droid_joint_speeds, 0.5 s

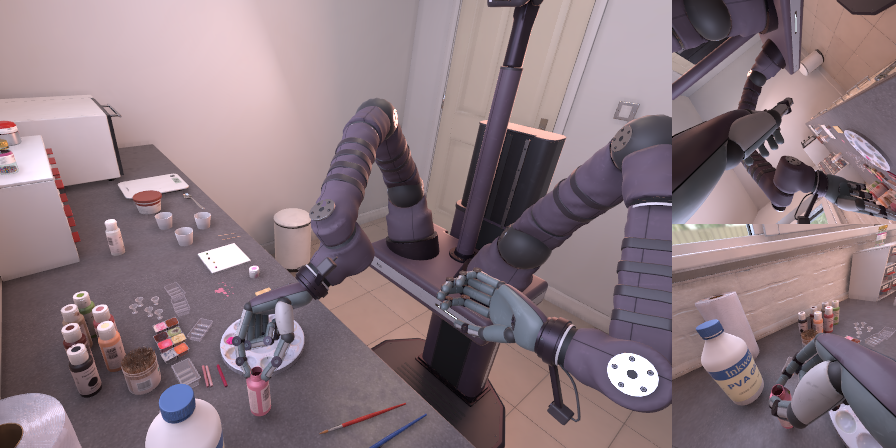R joints -35 47 -5 76 100 -39 -34, 738 129 109, 55 48 -69, 67 -74 1, 4, tips 15 27 139, 15 55 141, 7 37 65, -9 36 57, -23 35 52. L joints 24 12 -19 115 -133 -100 -56, 489 264 198, 65 -76 -8, 76 64 13, 0, tips 71 -109 89, 23 -80 119, 5 -83 127, -12 -78 121, -31 -68 103. Torso joints 479. Camera 910 514 594, -56 -68 -47, -79 61 5

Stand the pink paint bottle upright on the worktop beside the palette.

[-0.03, 0.05, -0.05, 0.04, -0.13, 0.04, 0.19, 1.00, 0.000, -0.002, 0.000, 0.001, 0.000, 0.000, 0.000, 0.000, 0.000, 0.000, 0.000, 0.000, 0.000, 0.000, 0.000, 0.00, 0.00, 0.00, 0.00, 0.00, 0.00, 0.00, 1.00, 0.000, 0.000, 0.000, 0.000, 0.000, 0.000, 0.000, 0.000, 0.000, 0.000, 0.000, 0.000, 0.000, 0.000, 0.000, 0.000]
